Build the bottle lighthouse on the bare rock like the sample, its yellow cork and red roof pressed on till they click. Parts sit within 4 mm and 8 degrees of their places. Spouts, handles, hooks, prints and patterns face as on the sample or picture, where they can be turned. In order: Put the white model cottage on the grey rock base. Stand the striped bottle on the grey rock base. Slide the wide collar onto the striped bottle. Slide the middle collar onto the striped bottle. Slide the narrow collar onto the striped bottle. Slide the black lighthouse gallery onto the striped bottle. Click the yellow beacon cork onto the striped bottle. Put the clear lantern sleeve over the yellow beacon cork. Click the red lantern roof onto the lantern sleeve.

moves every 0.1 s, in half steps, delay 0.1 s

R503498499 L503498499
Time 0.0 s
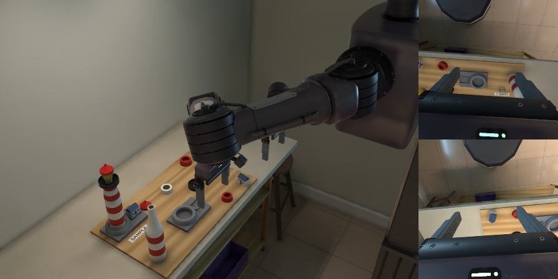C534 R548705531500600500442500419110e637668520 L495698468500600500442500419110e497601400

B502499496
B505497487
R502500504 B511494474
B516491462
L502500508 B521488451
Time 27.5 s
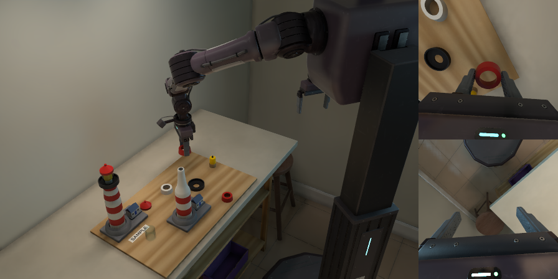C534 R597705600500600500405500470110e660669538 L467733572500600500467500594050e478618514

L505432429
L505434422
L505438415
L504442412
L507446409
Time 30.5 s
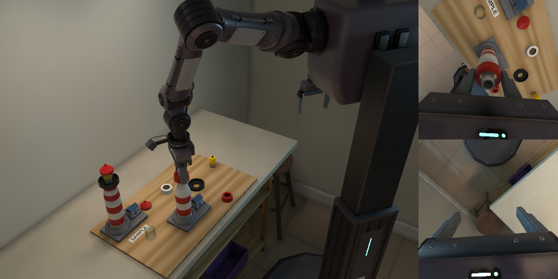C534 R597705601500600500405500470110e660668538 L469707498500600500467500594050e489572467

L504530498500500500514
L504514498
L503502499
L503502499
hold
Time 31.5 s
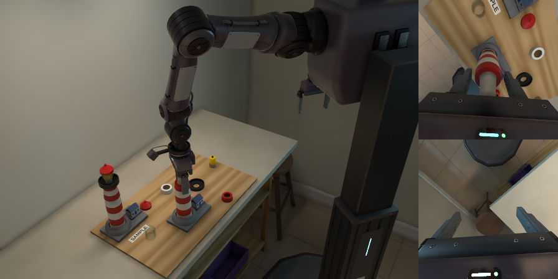C534 R597705601500600500405500470110e660668538 L470715498500600500467500594064e485577470

L501478498
L501456498
L504430498e535460468
L504412501e546452463
L501416506
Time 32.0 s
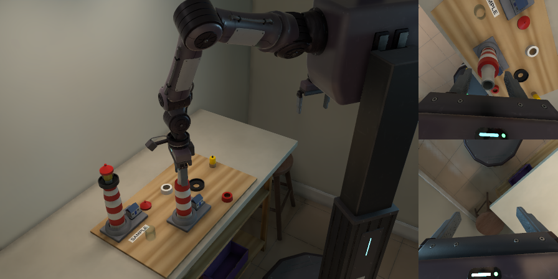C534 R596705601500600500405500470110e660668538 L469704498500600500467500594064e490571466

L496434514
L487458532
L477480547
L466502566
L459520581
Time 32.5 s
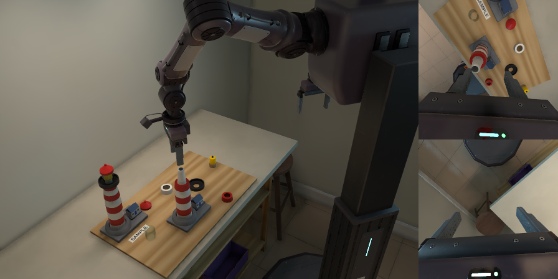C534 R597705601500600500405500470110e660668538 L465691506500600500467500595064e495565463

L464534581
L466542574
L472550561
L479560551
L482572543
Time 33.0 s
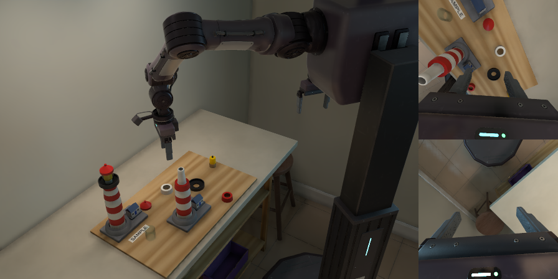C534 R597705601500600500405500470110e660668538 L455703526501600500467501594064e481581476

L483584537
L487592527
L491598521501500503500
L494598513
L497594508
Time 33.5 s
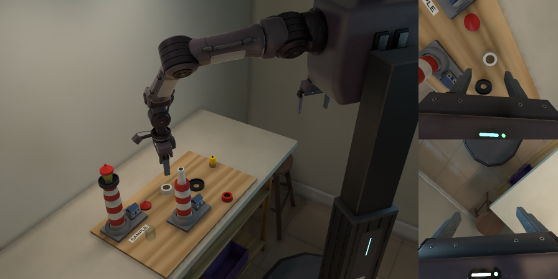C534 R596705601500600500405500470110e660668538 L451729535500600500467500594064e475600491

L501572503
L503546499
L501520498
hold
hold
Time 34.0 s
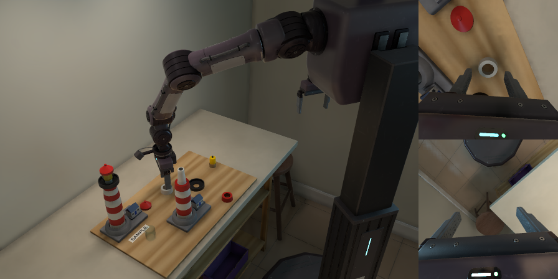C534 R597705600500600500405500470110e660668538 L450743536500600500467500594064e476613499

L503498499
hold
L501510498
L501530498e505524522
L504540498e508532529
L502536501
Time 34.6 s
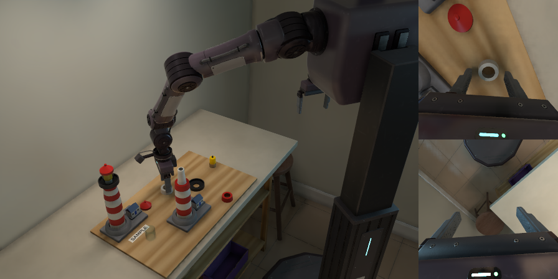C534 R597705600500600500405500470110e660668538 L450748536500600500467500594064e477615501

L502524497
L504510498
hold
hold
L501496498500500500477
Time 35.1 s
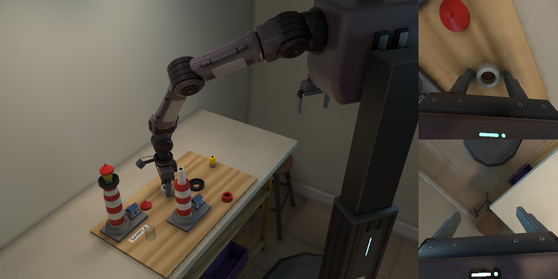C534 R597705600500600500405500470110e660668538 L450753536500600500467500594064e478620504

hold
hold
hold
hold
hold
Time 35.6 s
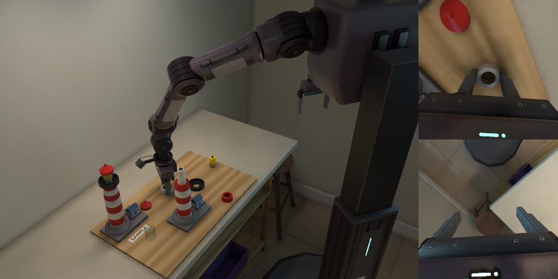C534 R597705601500600500405500470110e660668538 L450753536500600500467500594045e478620504

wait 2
L503480499
L504456498
L502426497
L503406495
L507394490
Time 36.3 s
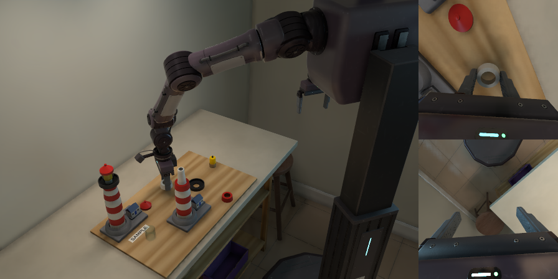C534 R596705601500600500405500470110e660668538 L450744536500600500467500594045e476613499

L510390488
L511394483
L513400480
L517408470
L518414464
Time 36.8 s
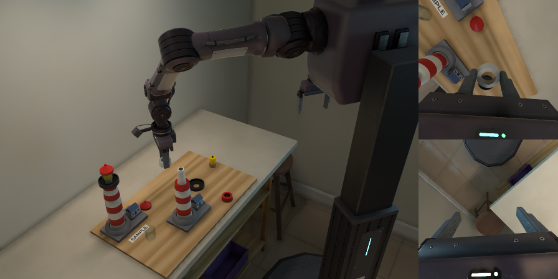C534 R597705600500600500405500470110e660668538 L452715532499600500467500594045e477592485

L523424458e526448453
L526436453e530450453
L529448445e534452455
L533458438
L539462425
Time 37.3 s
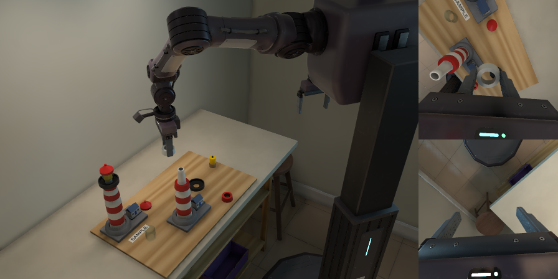C534 R597705600500600500405500470110e660668538 L458696520499600500467500594045e485576471

L544468414
L540480421
L533496438
L521514461
L509522479
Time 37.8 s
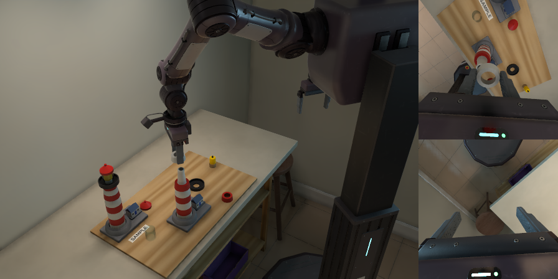C534 R597705600500600500405500470110e660668538 L468689500500600500467500594045e498562462

L504516491
hold
hold
hold
hold
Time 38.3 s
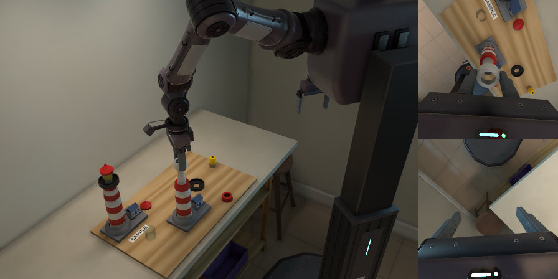C534 R596705601500600500405500470110e660668538 L469693497500600500467500594045e497563462

L503504499e497510498
L502514501
L500526500
L501536498
L504548498
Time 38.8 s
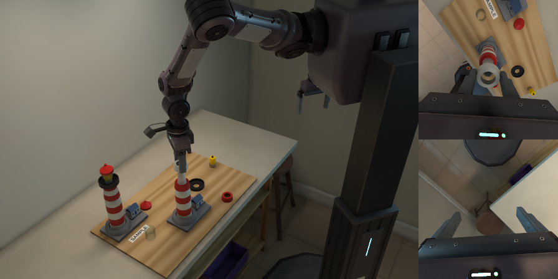C534 R597705600500600500405500470110e660668538 L469696498500600500467500594045e495565462

L504554498
L501546498
L503534499500500500515
L503518499
hold
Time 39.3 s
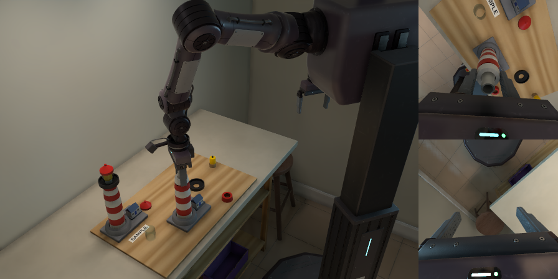C534 R596705601500600500405500470110e660668538 L469709497500600500467500594045e488573467

hold
hold
hold
hold
hold
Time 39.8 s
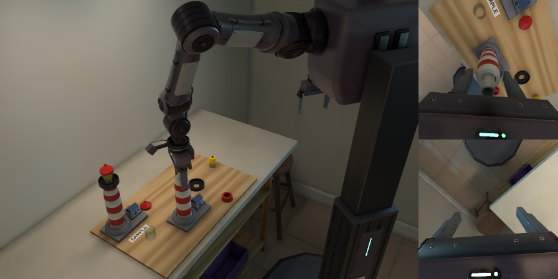C534 R597705600500600500405500470110e660668538 L469710497500600500467500594060e488574467

hold
hold
L504480498
L503460499
L503442499e530466476
L506430499e537464472
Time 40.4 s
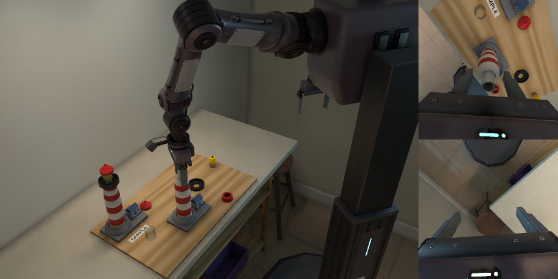C534 R596705601500600500405500470110e660668538 L469706498500600500467500594060e490571466

L512440503
L521464511
L532494521
L544520528
L554546535500502500500
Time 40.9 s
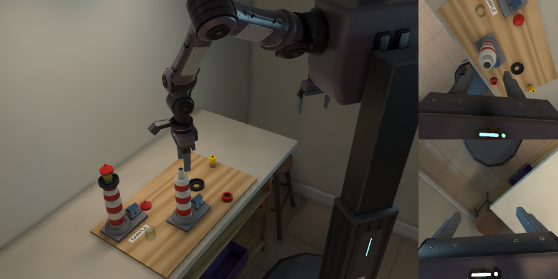C534 R597705600500600500405500470110e660668538 L473694500500600500467500594060e496564462

L561564538500504500500
L563572539502506501500
L563574539502510501500
L561574538500512500500
L560574536500514500500
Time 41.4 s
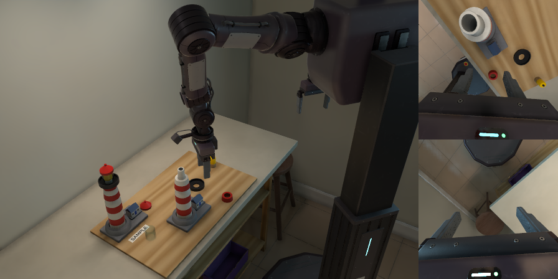C534 R597705601500600500405500470110e660668538 L489711511500600500472500596060e485578471

L557574537500514500500
L555576536500512500500
L551578531502512501500
L542576523502510501500
L526560515500506500500
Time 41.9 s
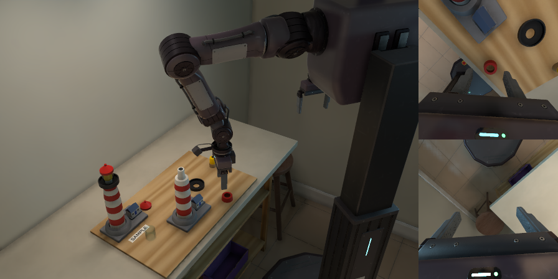C534 R597705601500600500405500470110e660668538 L504733521500600500484500599060e476600489

L512540508500504500500
L504518501
hold
hold
L503520499
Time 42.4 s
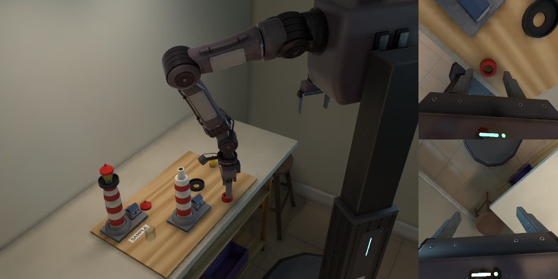C534 R597705600500600500405500470110e660668538 L507743523500600500488500599060e476609495

L503540499e503530528
L501542498
L499532502
L502516497
hold
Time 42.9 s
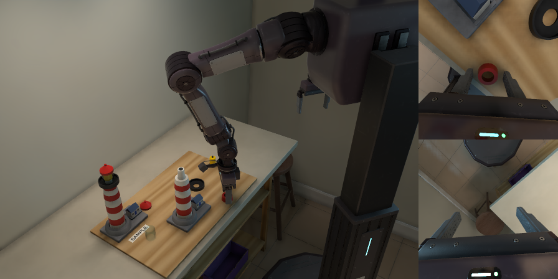C534 R597705601500600500405500470110e660669538 L507752524500600500488500599060e477616500

hold
L503500499499500502477
L503500499
hold
hold
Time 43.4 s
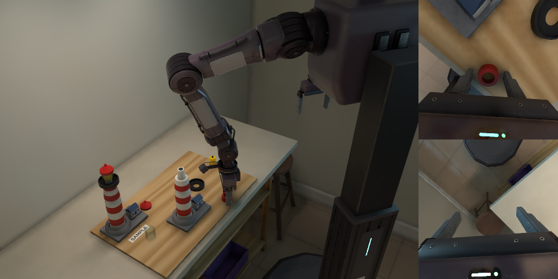C534 R597705600500600500405500470110e660669538 L507753523500600499488501599060e477617501

L501498498
hold
hold
hold
L503480499
L501460498
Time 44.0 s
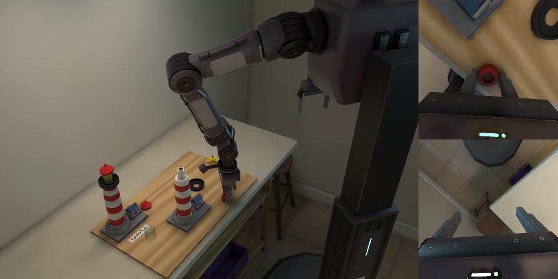C534 R597705600500600500405500470110e660669538 L507753523500600499488501599041e477616501

L498436496
L496414495
L493402493
L488398490
L481402485
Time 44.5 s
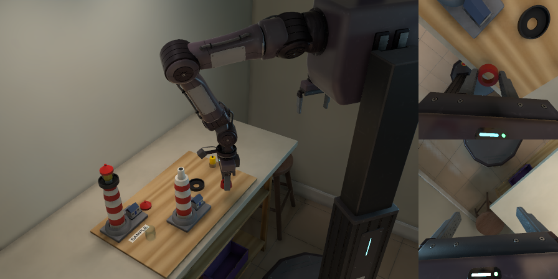C534 R597705600500600500405500470110e660669538 L506734523499600500488500599041e476602490

L477406480
L470414476
L463422473
L455430466e546438437
L450436463
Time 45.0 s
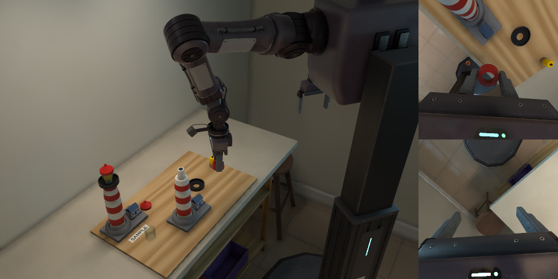C534 R597705600500600500405500470110e660669538 L498709517499600500488500599041e483580473

L443442459
L437448454
L432452451
L429456451
L439472458
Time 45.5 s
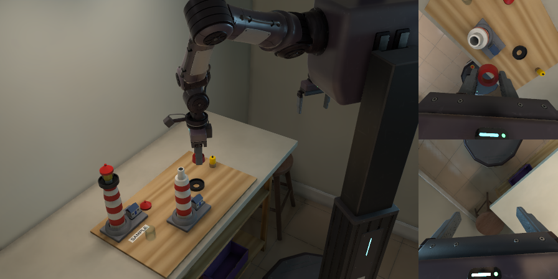C534 R597705600500600500405500470110e660668538 L481693505500600499488501599041e497566461

L454490465
L470508476e497508498
L486518489
L498514496
hold
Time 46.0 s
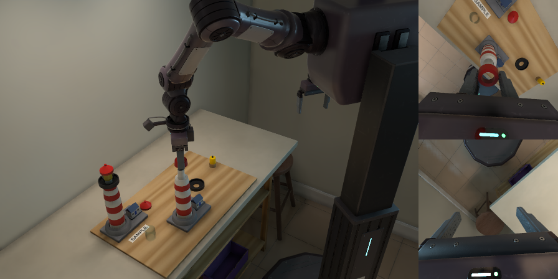C534 R597705600500600500405500470110e660668538 L469692497500600499488501599041e498564459

L504498498
hold
hold
hold
L501506498
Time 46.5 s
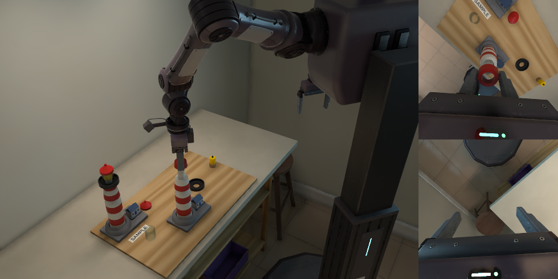C534 R597705600500600500405500470110e660668538 L469693497499600499488501599041e498565460

L503512499
L503520499
L503526499
L503534499
L501538498
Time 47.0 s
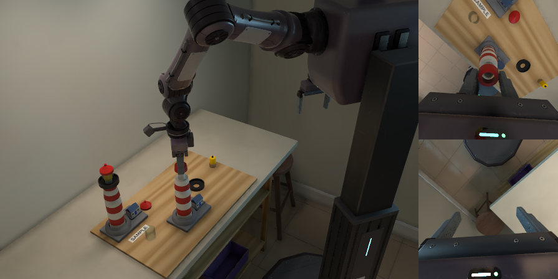C534 R597705601500600500405500470110e660668538 L469697498500600499488501599041e495567461

L503534499
L503524499502500501513
L504510498
hold
hold
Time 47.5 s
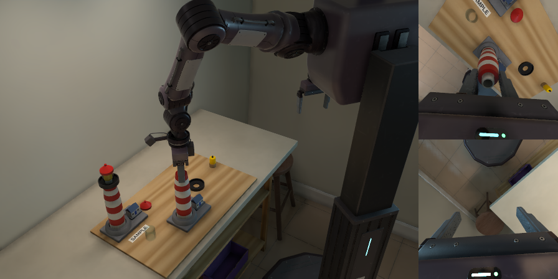C534 R597705601500600500405500470110e660668538 L469705498499600500488500599041e491571464

L501500498
hold
hold
hold
L503480499
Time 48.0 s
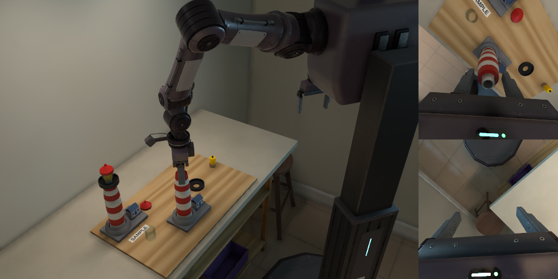C534 R597705601500600500405500470110e660668538 L469705497499600500488500599054e491571464

L503462499
L504444501e529476478
L509436504500500500527
L516448513
L524470522
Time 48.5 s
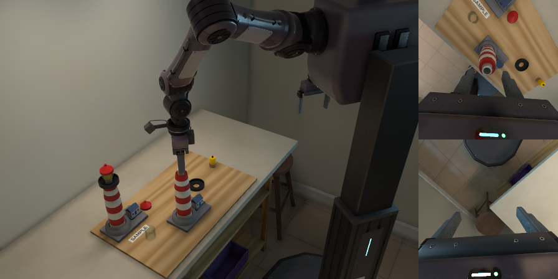C534 R597705600500600500405500470110e660668538 L470693498499600500488500599054e497566460

L533498538
L542522549
L546540561
L544552569
L531558573
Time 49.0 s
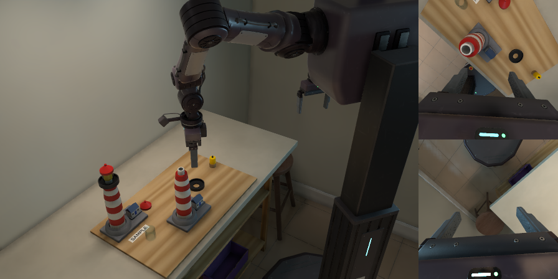C534 R597705601500600500405500470110e660668538 L480697512499600500488500599081e493569463

L518558576
L502556578
L493556574
L487556561500500500500
L487560549
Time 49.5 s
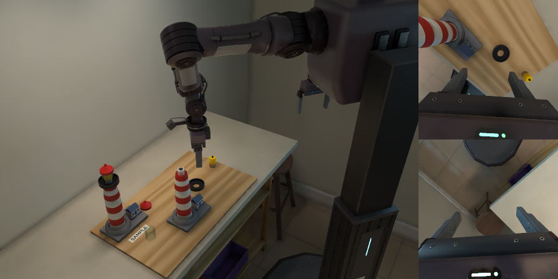C534 R597705601500600500405500470110e660668538 L481714533500600500488500599081e479588480

L489572538
L493582529
L495588518
L498584511
L499564504
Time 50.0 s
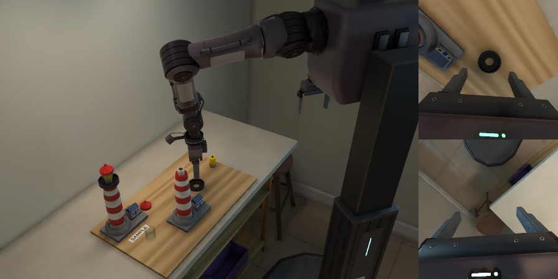C534 R597705601500600500405500470110e660668538 L478736542500600499488501599081e475605495

L502542501
L503520499
hold
hold
hold
hold
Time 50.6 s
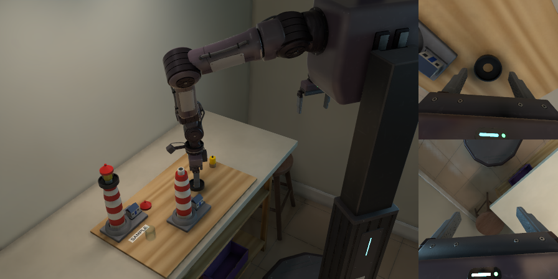C534 R597705600500600500405500470110e660668538 L478745542500600500488500599081e476612501

L501516498
L502534497e504522524
L504536498
L502526501
L502514497
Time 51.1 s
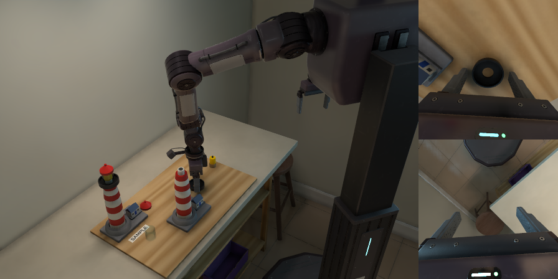C534 R597705601500600500405500470110e660669538 L478751542500600500488500599081e477616504

hold
L503498499
L503498499500500500478
hold
hold
hold
